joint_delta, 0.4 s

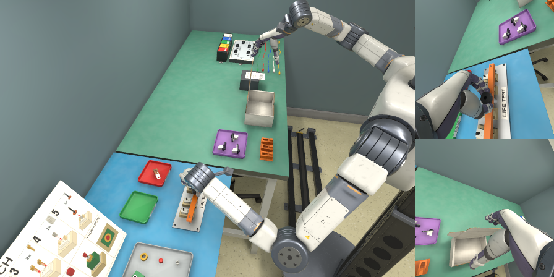R joints 93 35 -68 99 -117 95 -122, 599 -126 374, 0 0 -100, 100 0 0, 96, tips 15 -12 123, 21 106 124, 4 106 125, -13 107 122, -28 104 102. L joints 9 37 11 97 58 -81 -34, 516 405 64, 0 1 -100, -85 53 0, 24, tips 15 -26 124, 24 -64 126, 6 -66 125, -10 -43 56, -22 -41 51. Torso joints 719. Camera 81 846 886, 48 -56 -67, -76 -66 0

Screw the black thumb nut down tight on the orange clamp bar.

R500501500501500500500500 L470452522571348517700515t500507500i500491500m500493500r501503503l501503503
